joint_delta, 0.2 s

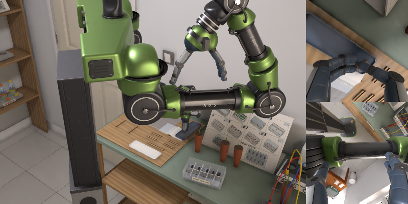R joints 4 80 131 3 109 -2, 245 -235 1645, 0 0 -100, 100 0 0, 126, tips 0 -75 146, 12 74 147, -12 74 147. L joints 40 26 44 19 -105 28, 450 482 888, 0 0 -100, -36 -93 0, 1, tips 0 10 128, 12 -8 130, -12 -8 130. Torso joints 842. Base. Camera -68 -1083 2128, 17 83 -54, 98 -21 0

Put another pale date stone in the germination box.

R499499500500501500500 L499490531502479508499t500500499i500500500m500500499 B500500500
